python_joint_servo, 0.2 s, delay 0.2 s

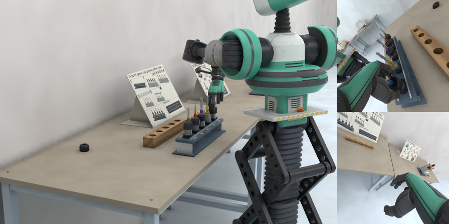R joints 130 118 -115 129 77 -71 8, 357 -421 1061, 0 1 -100, 100 9 0, 58, tips 15 10 124, 24 83 125, 6 83 125, -10 40 66, -22 40 59. L joints 91 6 -109 65 107 -107 -162, 438 48 928, 0 -1 -100, 76 -65 1, 35, tips 14 -20 124, 23 -70 125, 7 -71 125, -10 -43 56, -22 -41 51. Torso joints 321. Base. Camera -1479 1286 1473, 86 -45 -24, -46 -89 0
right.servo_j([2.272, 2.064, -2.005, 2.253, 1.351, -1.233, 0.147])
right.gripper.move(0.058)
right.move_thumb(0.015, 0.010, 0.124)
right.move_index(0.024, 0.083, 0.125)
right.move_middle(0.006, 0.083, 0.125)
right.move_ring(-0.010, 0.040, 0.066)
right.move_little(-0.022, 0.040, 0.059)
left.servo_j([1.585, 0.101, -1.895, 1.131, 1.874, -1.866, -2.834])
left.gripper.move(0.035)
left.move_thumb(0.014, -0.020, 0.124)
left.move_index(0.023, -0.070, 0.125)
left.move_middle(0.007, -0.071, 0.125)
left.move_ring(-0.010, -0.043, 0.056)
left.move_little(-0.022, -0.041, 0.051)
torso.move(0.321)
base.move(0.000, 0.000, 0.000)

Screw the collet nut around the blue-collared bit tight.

right.move_little(-0.021, 0.040, 0.059)
left.servo_j([1.577, 0.104, -1.883, 1.113, 1.892, -1.867, -2.788])
left.gripper.move(0.037)
left.move_thumb(0.014, -0.019, 0.124)
left.move_index(0.024, -0.072, 0.125)
left.move_middle(0.007, -0.072, 0.125)
left.move_ring(-0.010, -0.044, 0.056)
left.move_little(-0.021, -0.041, 0.051)
